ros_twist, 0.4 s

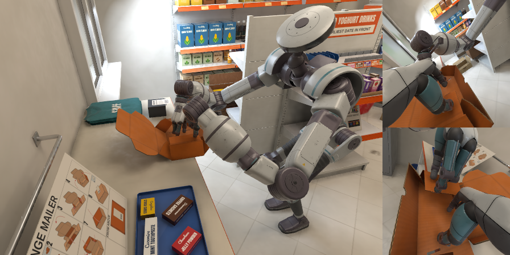R 752 -59 823, 1 0 -100, 56 83 0, 45, tips 21 13 153, 20 103 154, 9 54 91. L 700 31 894, 0 -20 -98, 2 98 -20, 24, tips 22 -28 153, 22 -91 155, 9 -54 93. Base. Camera 915 1000 1509, -18 -84 -52, -97 23 -3

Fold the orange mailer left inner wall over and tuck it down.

right_twist: {linear: {x: 0.000, y: 0.000, z: 0.000}, angular: {x: 0.00, y: 0.00, z: 0.00}}
right_gripper: {position: 0.045}
right_thumb: {thumb_x: 0.000, thumb_y: 0.000, thumb_z: 0.000}
right_index: {index_x: 0.000, index_y: 0.000, index_z: 0.000}
right_middle: {middle_x: 0.000, middle_y: 0.000, middle_z: 0.000}
left_twist: {linear: {x: 0.000, y: 0.004, z: 0.030}, angular: {x: 0.00, y: 0.00, z: 0.00}}
left_gripper: {position: 0.029}
left_thumb: {thumb_x: 0.001, thumb_y: 0.005, thumb_z: 0.001}
left_index: {index_x: 0.000, index_y: 0.000, index_z: 0.000}
left_middle: {middle_x: 0.000, middle_y: 0.000, middle_z: 0.000}
cmd_vel: {linear: {x: 0.000, y: 0.000}, angular: {z: 0.000}}
